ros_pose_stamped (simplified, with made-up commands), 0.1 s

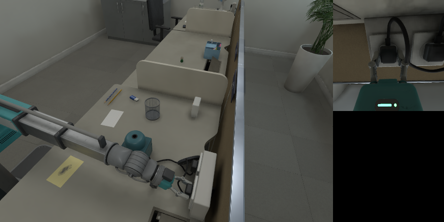R -18 -1018 80, 0 -93 -36, 100 0 0, 35. Camera -314 -1021 697, 72 21 -67, 31 -95 3
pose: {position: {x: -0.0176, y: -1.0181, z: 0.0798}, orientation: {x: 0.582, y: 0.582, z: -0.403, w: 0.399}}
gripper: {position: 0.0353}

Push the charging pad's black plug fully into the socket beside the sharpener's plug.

pose: {position: {x: -0.0181, y: -1.0225, z: 0.0809}, orientation: {x: 0.582, y: 0.581, z: -0.405, w: 0.401}}
gripper: {position: 0.0003}
